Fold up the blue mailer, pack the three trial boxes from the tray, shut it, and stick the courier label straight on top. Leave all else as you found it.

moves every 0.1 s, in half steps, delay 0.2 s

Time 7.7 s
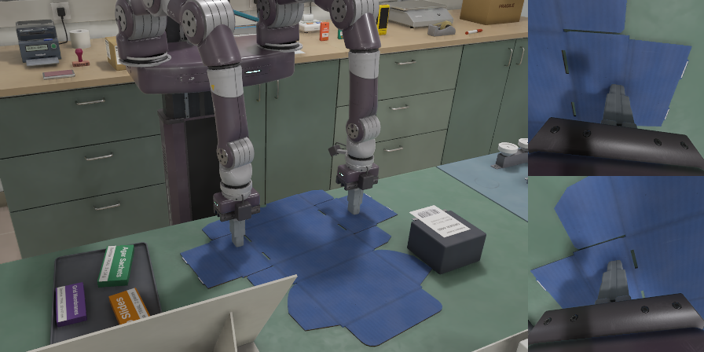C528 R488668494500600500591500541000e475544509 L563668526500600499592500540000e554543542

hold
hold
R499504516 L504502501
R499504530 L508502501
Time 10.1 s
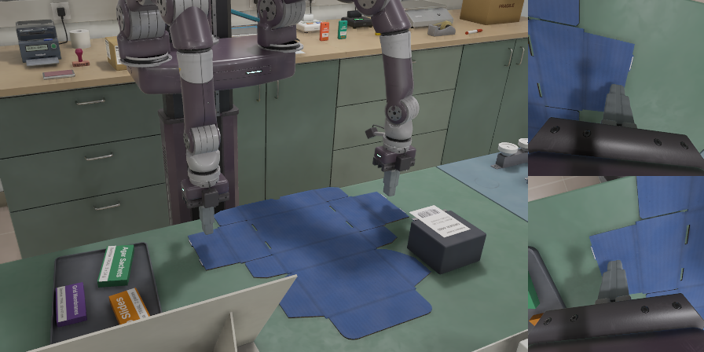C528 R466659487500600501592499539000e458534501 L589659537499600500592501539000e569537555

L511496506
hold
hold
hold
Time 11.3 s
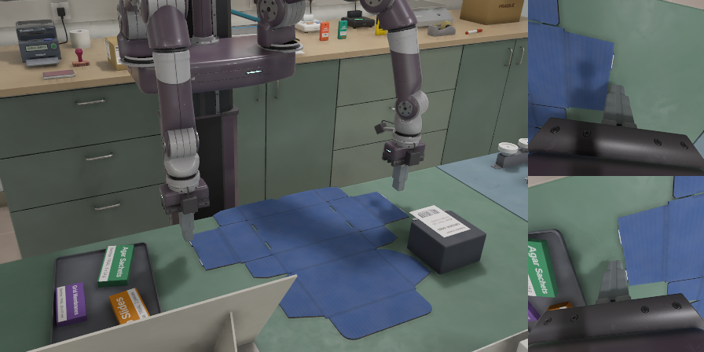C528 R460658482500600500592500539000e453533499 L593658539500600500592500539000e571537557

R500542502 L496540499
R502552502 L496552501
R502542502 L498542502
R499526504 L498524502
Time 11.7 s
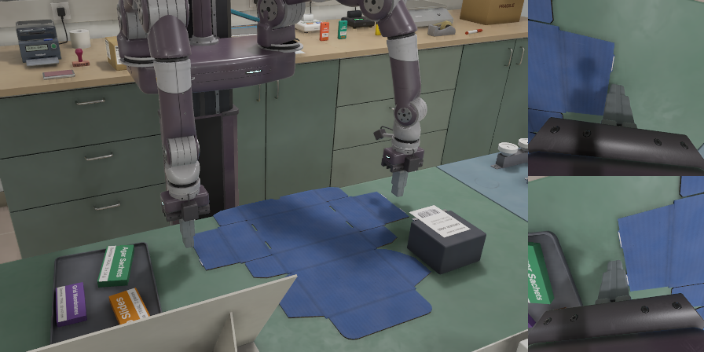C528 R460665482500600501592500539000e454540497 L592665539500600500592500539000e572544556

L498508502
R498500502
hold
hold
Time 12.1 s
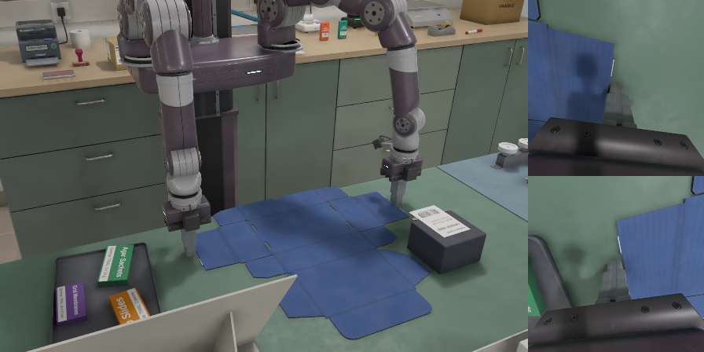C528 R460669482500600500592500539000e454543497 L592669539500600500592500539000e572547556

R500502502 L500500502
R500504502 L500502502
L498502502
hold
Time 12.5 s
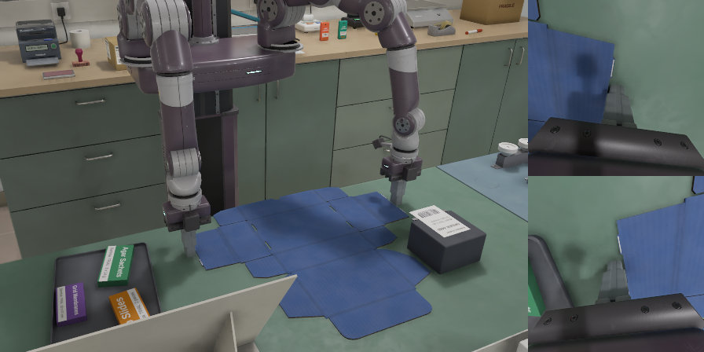C528 R460669482500600500592500539000e454544497 L592669539500600500592500539000e572547556

hold
R508502503498498500500 L491500496
R515500507 L483500493500498500500
R513500506500498500500 L487498496
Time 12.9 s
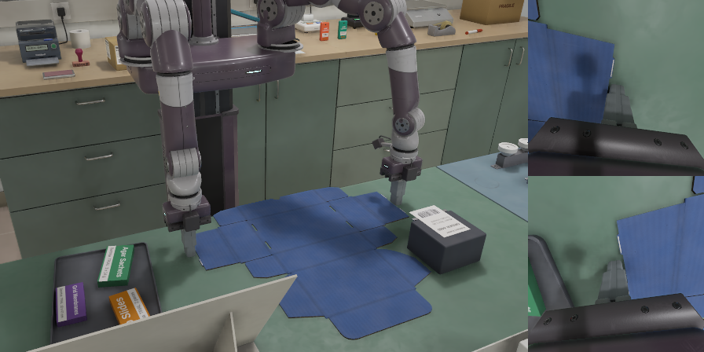C528 R461669482500600500592500539000e455544497 L592669538500600500592500539000e571547556

R505498505
R505492505 L490492500
R505482505 L488482500
R507472505 L486472499
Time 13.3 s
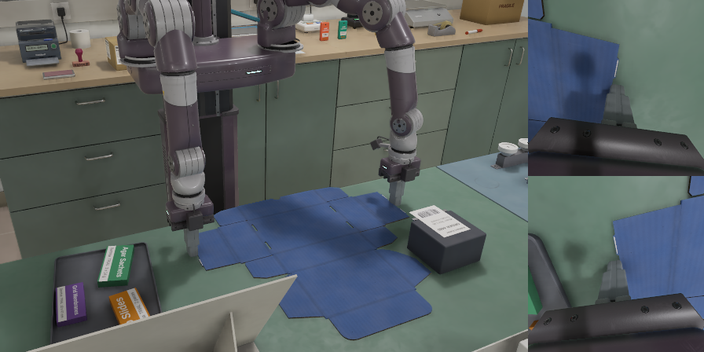C528 R462668482499600499592501540000e456543498 L591668538501600500592499540000e571546555

R511466508 L484468499
R515464509 L480464496
R517464509 L477462494
R522464512 L473464493
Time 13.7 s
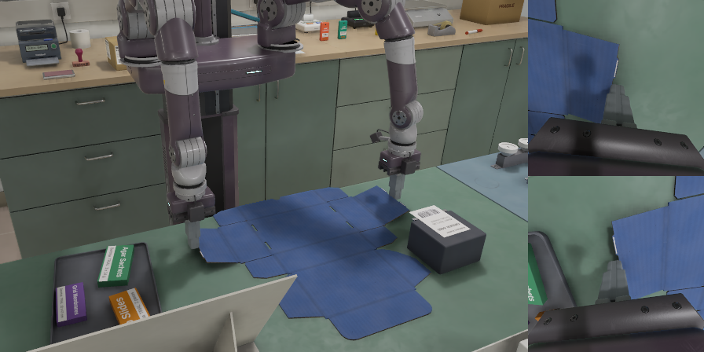C528 R463662483499600499592501540000e456537499 L590661537501600500592499540000e569539555

R526466513 L469468490
R530470516 L465472490
R524476513 L471476493
R490488498 L505490507
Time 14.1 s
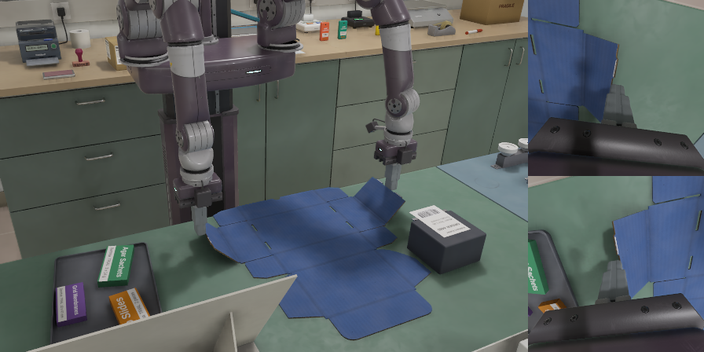C528 R468654485499600499592501540000e459530503 L585654535501600500592499540000e565532554

R461500483 L538500515
R497504481 L515502486
R552502485 L475502451
R577506482 L460506432
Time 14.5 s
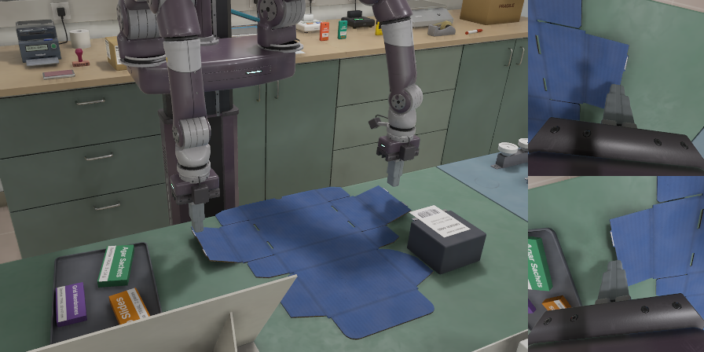C528 R466654483500600500592500540000e457530502 L588653535500600500592500540000e567532555

R574510471 L469510425
R567516457 L484516422500500500500
R556522449 L496522424
R547534446 L507534428
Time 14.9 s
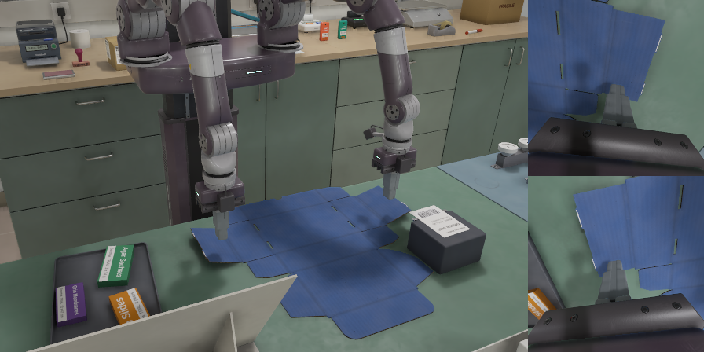C528 R482656476499600500592501540000e466536503 L582656518500600500592500540000e560538545

R536540448 L511540439
R520526469 L507526463
L502508488
R498498500
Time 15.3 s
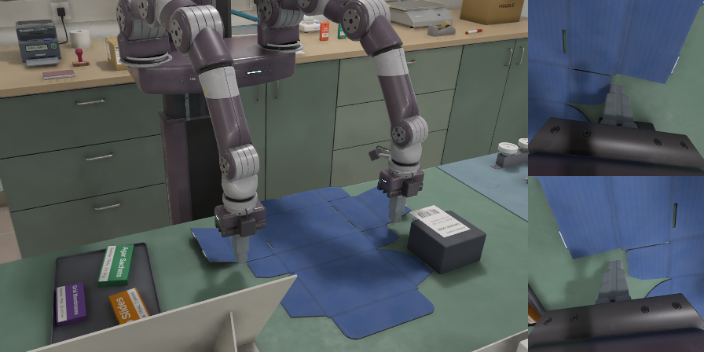C528 R491664466499600501592501540000e469550501 L583663505500600501592500540000e558551541

hold
hold
hold
hold
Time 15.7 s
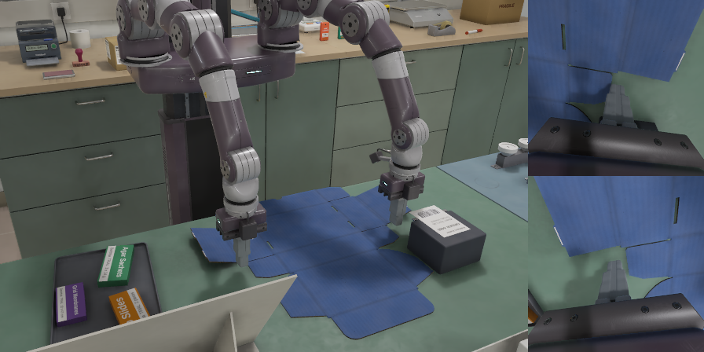C528 R491663466500600500592500540000e469550501 L583663506500600500592500540000e559551541

L500498500
hold
hold
R506514503 L502512500
R512528502 L504528499
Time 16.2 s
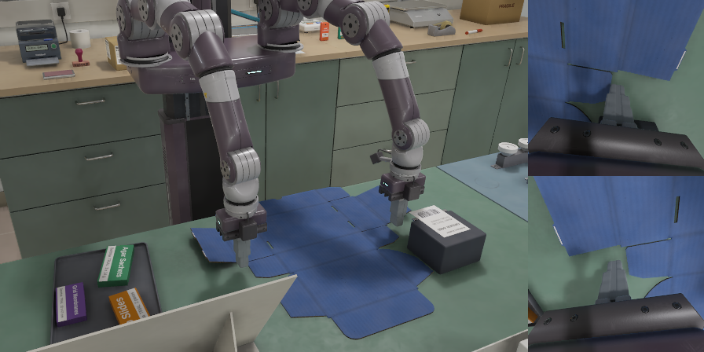C528 R491664466500600500592500540000e469550501 L584663505500600500592500540000e559551541

R510526502 L502528498
R504516503 L498516498
R501508504 L484506497
R501502504 L477500494
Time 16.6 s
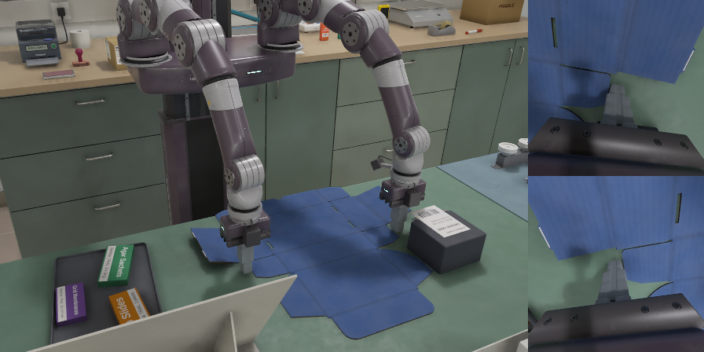C528 R493668466499600500592500540000e470555501 L585668505500600500592500540000e559557541

L481500494
L485496495
L487488496500500502500
L487478496
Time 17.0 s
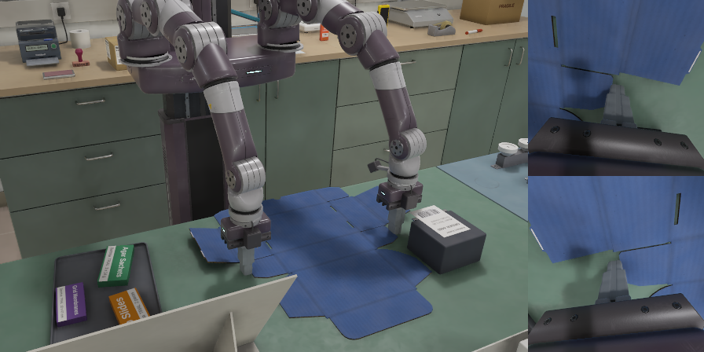C528 R493669466499600500592501540000e470556501 L583668504501600500592499540000e557557540

L479462494
L471448491
L456442484
L439446477
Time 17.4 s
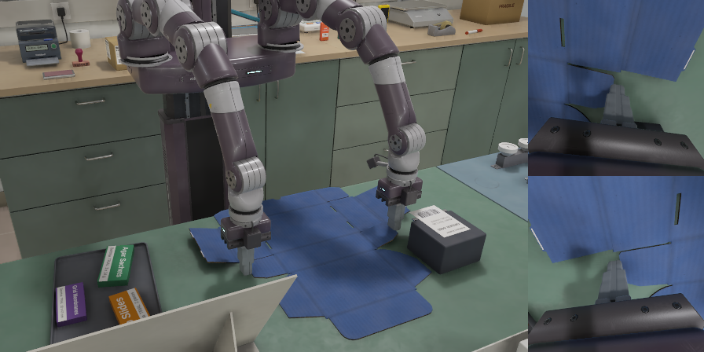C528 R492669466499600499592501540000e470556501 L581662503501600500592499540000e556549539

L422474469
L414506468
L422524469
L436536474
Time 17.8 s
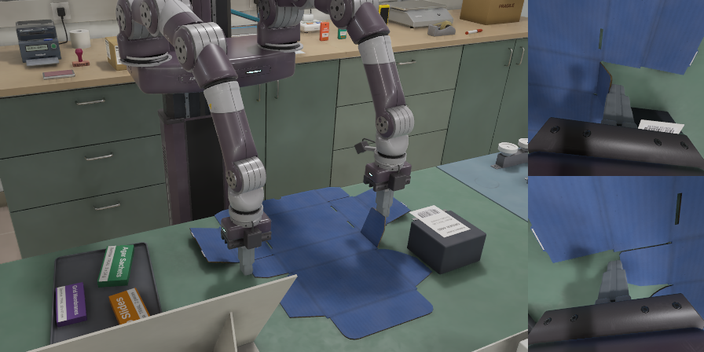C528 R493669466499600500592501540000e470556501 L568654497501600500592499540000e547542535

L454544483
L471544491
L487534496
L494522499
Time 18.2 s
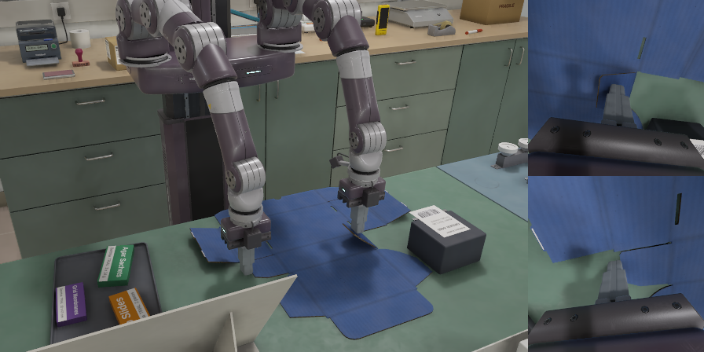C528 R493669466499600500592500540000e470556501 L556663492500600500592500540000e541551531

R507500505 L498510502
R513500506 L500506502
R515498507
R513496506
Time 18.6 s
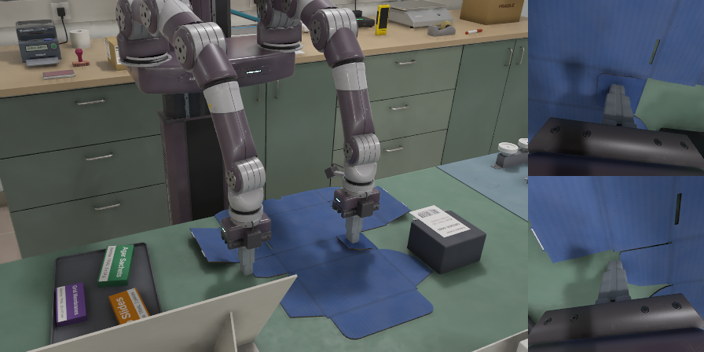C528 R493669466499600500592501540000e470556502 L555666492500600500592500540000e540553531

R511488506
R511476504501500496500
R517460507
R526446511
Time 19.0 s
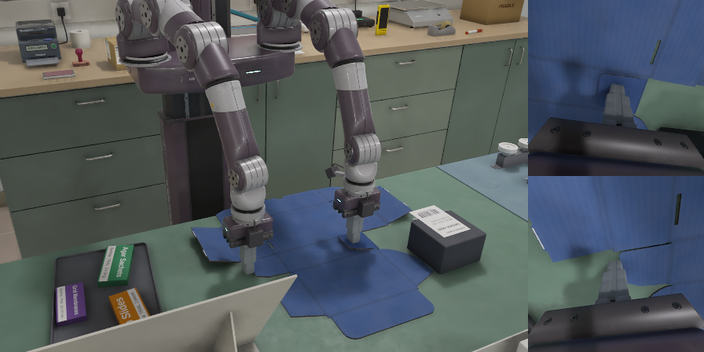C528 R494668467499600499592502540000e471554502 L555666492501600500592499540000e540553531

R543442520
R562446528
R579474535
R587506538
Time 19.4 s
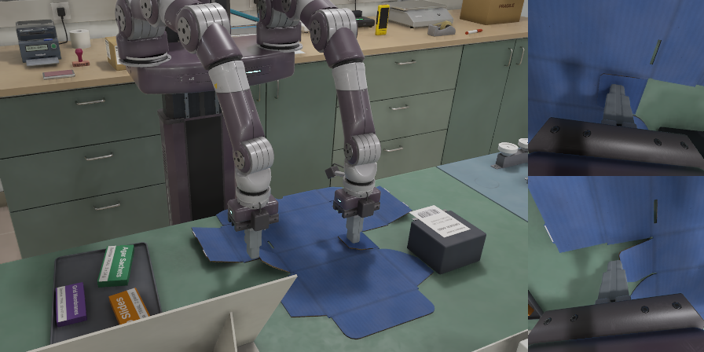C528 R499656469499600499592501540000e475544505 L555666492501600500592499540000e540554531

R579524535
R564538530
R543544522
R528544515
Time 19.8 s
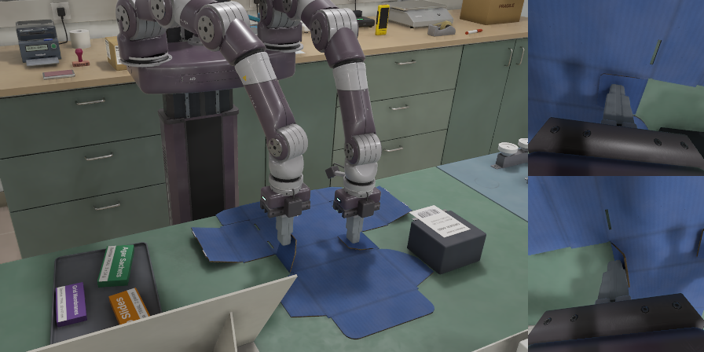C528 R517658477499600500592501540000e483552512 L555666492500600500592500540000e540553531

R513532506
R504520503
R500510500
hold
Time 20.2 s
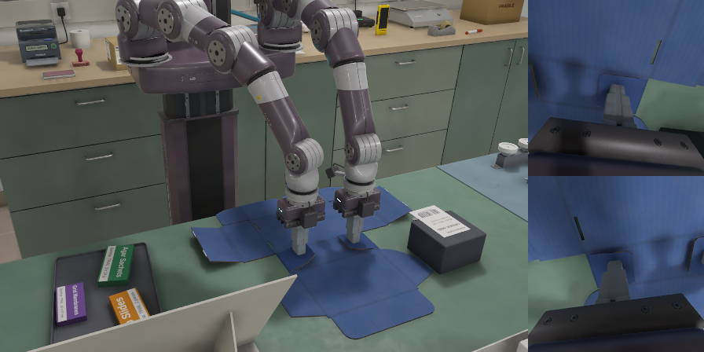C528 R522666479500600500592500540000e485561513 L555666492500600500592500540000e540553531

hold
R500462500 L496464501
R500422502 L493424503
R494412513 L492412513
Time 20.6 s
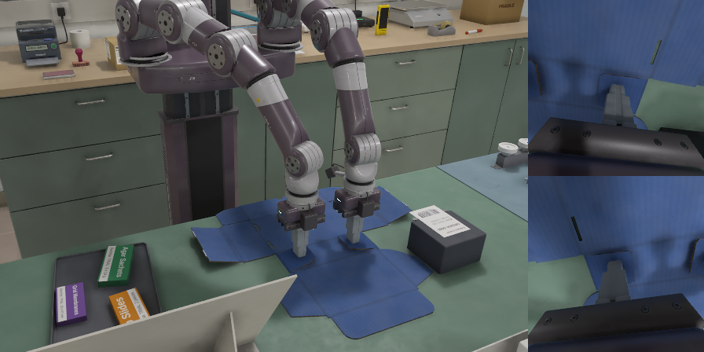C528 R522666479500600500592500540000e485559513 L555666492500600500592500540000e540551531

R482432529 L488430532
R464468550 L485466558
R447500568 L487498583
R433514567 L497512593
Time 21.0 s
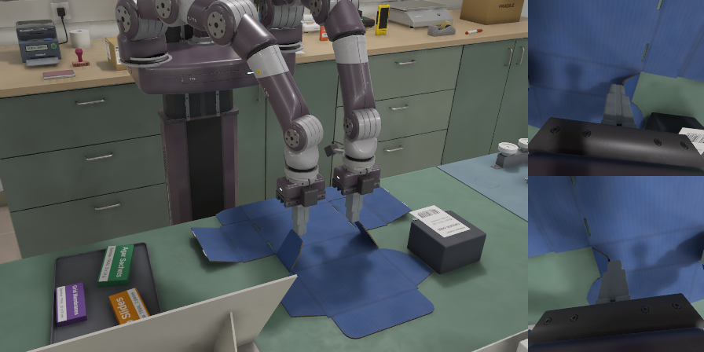C528 R520651483501600499592500540000e485541516 L553650496500600499592500540000e539535534

R423512555 L511514594
R412512545 L523512594
R407512542 L531510595
R408510538 L534510592
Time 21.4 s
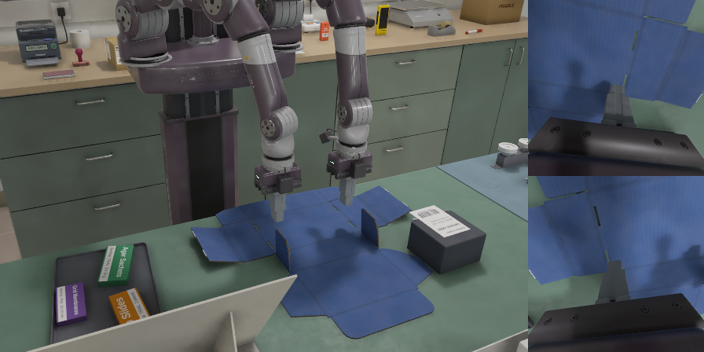C528 R505653496501600499592500540000e481533517 L554653516500600499592500540000e545531540

R408512538 L532512593
R411516541 L528514593
R417522544 L522520591
R425530551 L512530588
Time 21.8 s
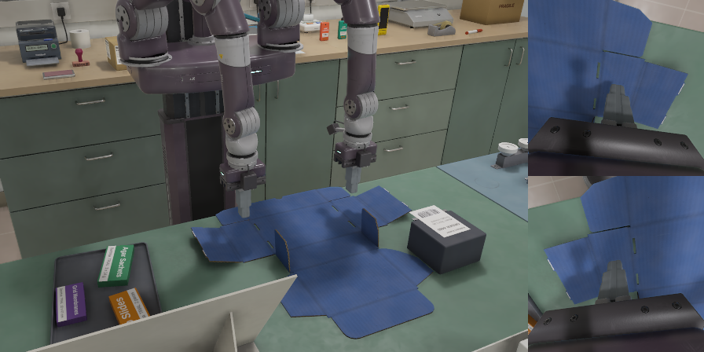C528 R485656504501600499592500540000e474531515 L561656536500600500592500540000e555531549

R437536554e492518499 L504536580e546534529
R463524534 L499522549
hold
R496500501 L498500502
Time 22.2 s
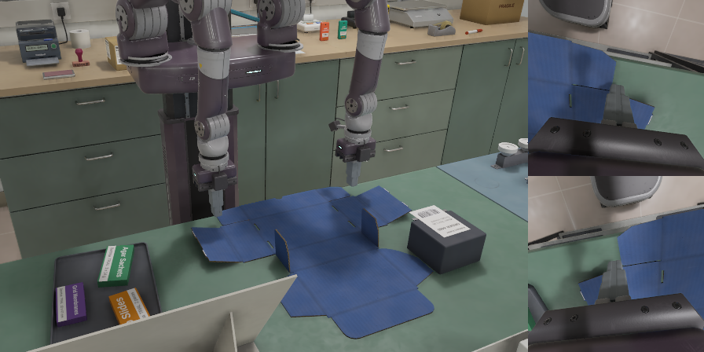C528 R471663515500600500592500540000e471536514 L564663554499600500592501540000e564536555

hold
hold
hold
R503514505 L498514502
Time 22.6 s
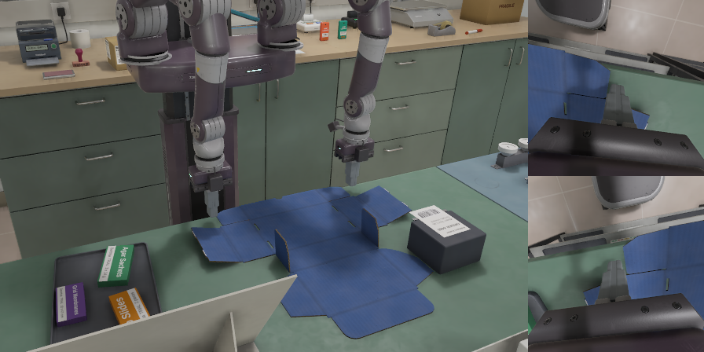C528 R470663515500600500592500540000e471536514 L564663554500600500592500540000e563536555

R505530507 L496528501
R503528507 L496526501
R501516504 L494516499
R502508502 L484508497
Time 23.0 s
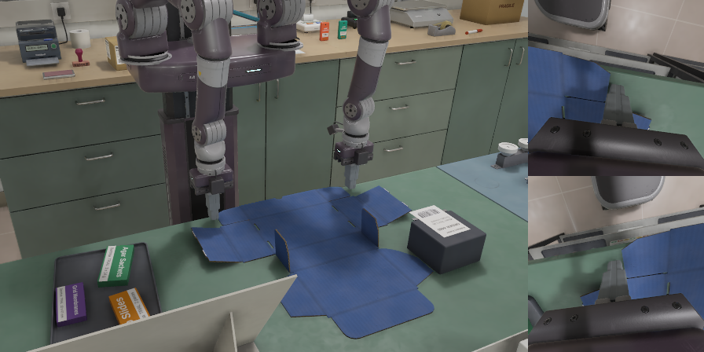C528 R471668516500600500592500540000e473541514 L564667555500600500592500540000e564541554

R502502502 L477500494
R502500502 L483496495
L484496499
L486488501
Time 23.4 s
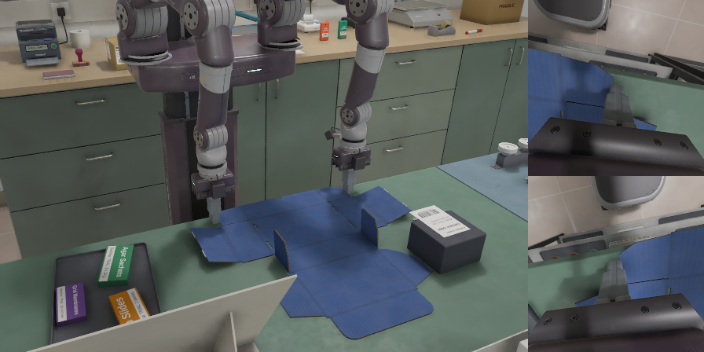C528 R471669516499600499592501540000e473542514 L562669553501600500592499540000e562542552

L484476501
L478462498
L473450493
L464442485
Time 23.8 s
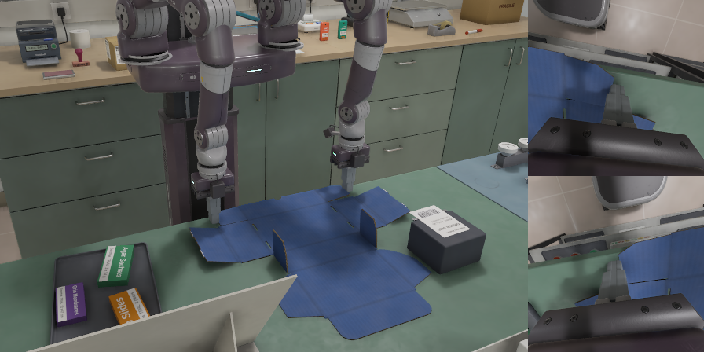C528 R471669516499600499592502540000e474542514 L561665553502600500592498540000e560537552

L449444480
L432468473
L422498469
L426522470
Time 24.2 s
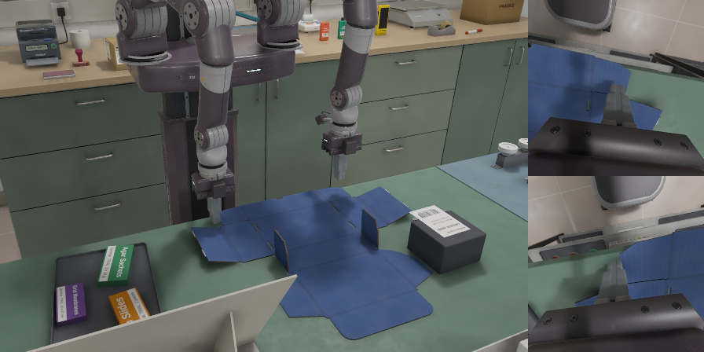C528 R472669516500600500592500540000e474542514 L551654549501600500592499540000e549527547

L438538474
L453544481
L470544488
L487534496
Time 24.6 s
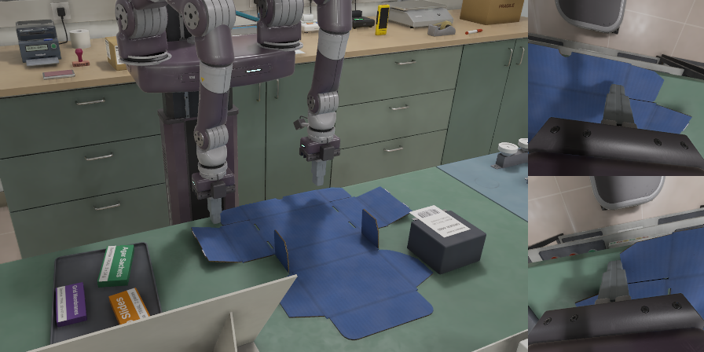C528 R472669516500600500592500540000e474542514 L536660543500600500592499540000e536534539

R500500502 L494524499
R505500505 L498512502
R511500506 L500502502
R509500506
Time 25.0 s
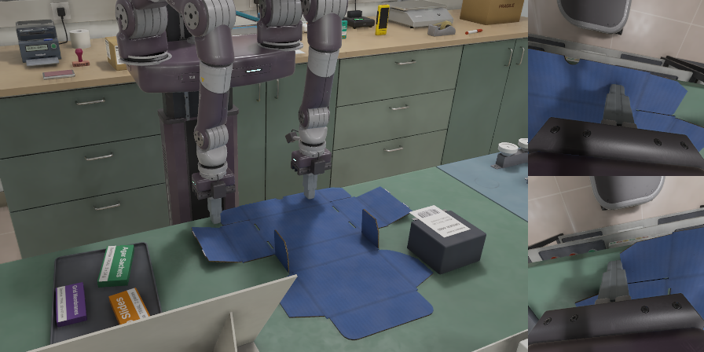C528 R472669516500600500592500540000e474542515 L533667542500600500592500540000e535540537

R505496505
R504488503
R502478502
R505462505
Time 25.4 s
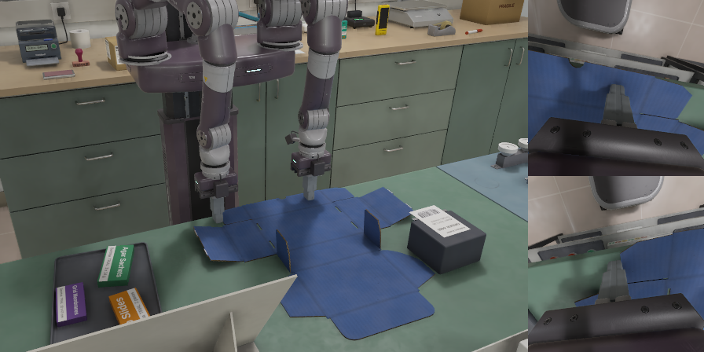C528 R473668517500600500592500540000e475541516 L534667542500600500592500540000e535540537

R515448509
R534442516
R555446524
R571470531
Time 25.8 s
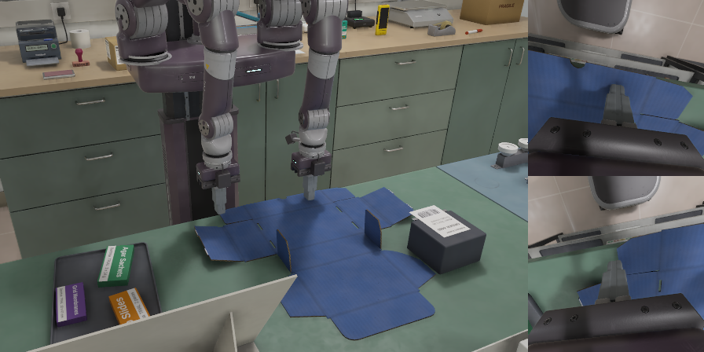C528 R476660518500600499592500540000e477531520 L533667542500600500592500540000e535540537

R579498535
R575524532
R564538528
R549544521
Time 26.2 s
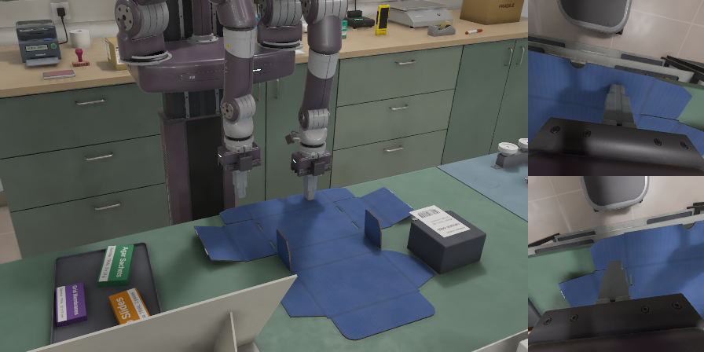C528 R491655525500600500592500540000e487530530 L534667542500600500592500540000e535540537

R532544512
R517534505
R508520501
R502508500
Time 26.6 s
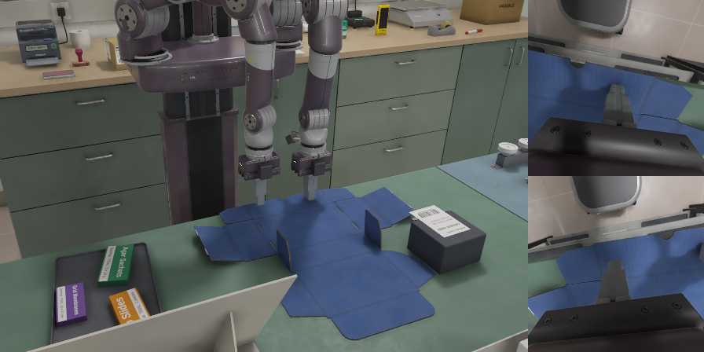C528 R500665529500600500592500540000e493539533 L534667542500600500592500540000e535540537

R500502500
hold
hold
R478486488500504500500 L535486508500502500500
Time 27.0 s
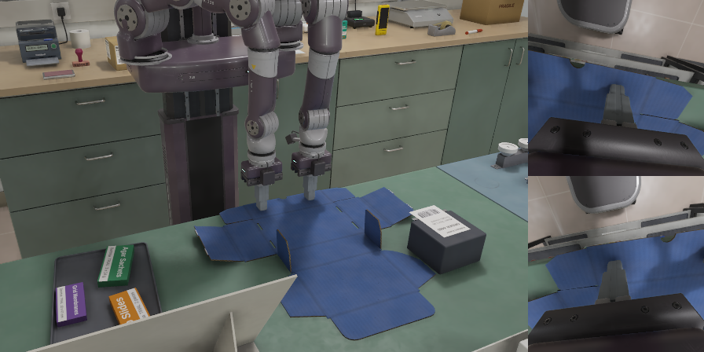C528 R501667529500600500592500540000e494540533 L534667542500600500592500540000e535540537

R456476476500506500500 L570474517500506500500
R440480471 L585476524
R426488472500502500500 L586486528
R418494469 L584494532
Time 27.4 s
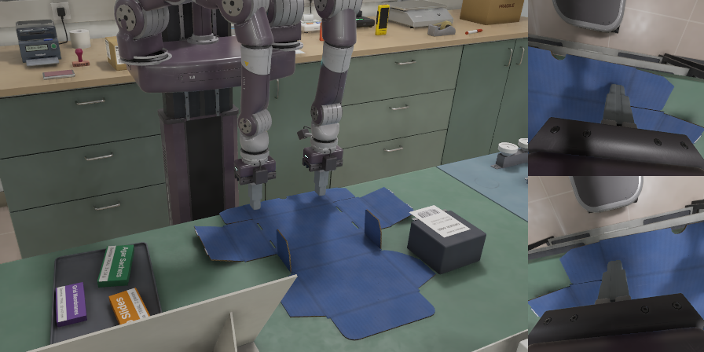C528 R493664524500600500593500538000e488537528 L546663545499600500593501538000e547536543

R414502468 L582500531
R425512474 L568510529
R444522482 L551520522
R471528491 L524528511
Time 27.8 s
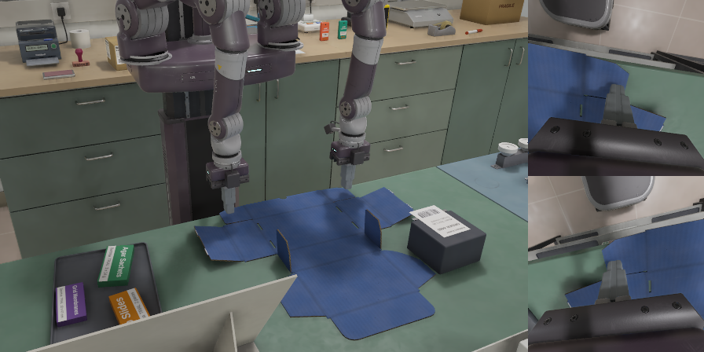C528 R477664518501600500593499537000e478537516 L563664551499600500593501538000e562537553

R490528498 L506528503
R498516500 L498516500
R498504502500500500500 L496504501
hold
